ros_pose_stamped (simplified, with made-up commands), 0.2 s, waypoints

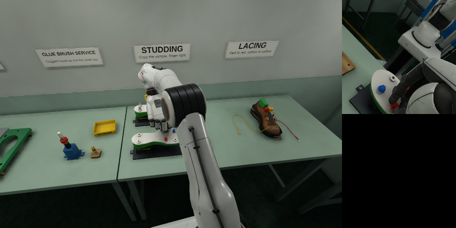R 596 44 140, 0 -1 -100, -99 -15 0, 0, tips 17 58 175, 35 80 178, 8 71 175, -14 61 79, -31 59 72. Base. Camera 24 138 761, 73 -17 -67, -22 -97 0
pose: {position: {x: 0.5960, y: 0.0439, z: 0.1400}, orientation: {x: 0.759, y: -0.651, z: 0.003, w: 0.004}}
gripper: {position: 0.0000}
thumb: {thumb_x: 0.0166, thumb_y: 0.0576, thumb_z: 0.1751}
index: {index_x: 0.0349, index_y: 0.0798, index_z: 0.1775}
middle: {middle_x: 0.0076, middle_y: 0.0712, middle_z: 0.1750}
ring: {ring_x: -0.0142, ring_y: 0.0609, ring_z: 0.0792}
little: {little_x: -0.0311, little_y: 0.0592, little_z: 0.0721}
base: {forward: 0.0000, left: 0.0000, turn_left: 0.000}

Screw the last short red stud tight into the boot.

pose: {position: {x: 0.5957, y: 0.0439, z: 0.1383}, orientation: {x: 0.743, y: -0.669, z: -0.001, w: 0.001}}
thumb: {thumb_x: 0.0322, thumb_y: 0.0812, thumb_z: 0.1663}
index: {index_x: 0.0292, index_y: 0.0618, index_z: 0.1695}
middle: {middle_x: 0.0074, middle_y: 0.0656, middle_z: 0.1723}
ring: {ring_x: -0.0148, ring_y: 0.0608, ring_z: 0.0789}
little: {little_x: -0.0305, little_y: 0.0591, little_z: 0.0721}
base: {forward: -0.0001, left: 0.0000, turn_left: 0.000}
